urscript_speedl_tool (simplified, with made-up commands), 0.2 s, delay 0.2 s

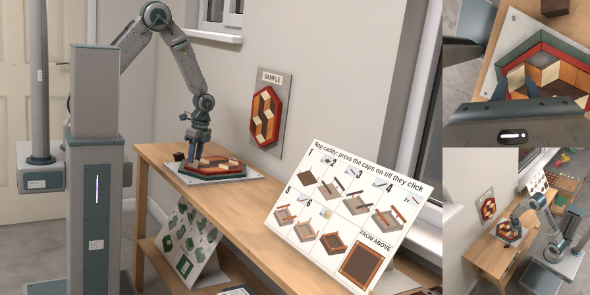R -58 521 1667, -8 100 -4, 53 7 85, 38. Base. Camera 585, 2 27 96, 100 -9 0

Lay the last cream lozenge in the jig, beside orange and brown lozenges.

speedl(in_tool([-0.001, -0.001, 0.019, -0.09, -0.07, 0.00]), a=5)
rq_move(188)
set_base([0.000, 0.000, 0.00])
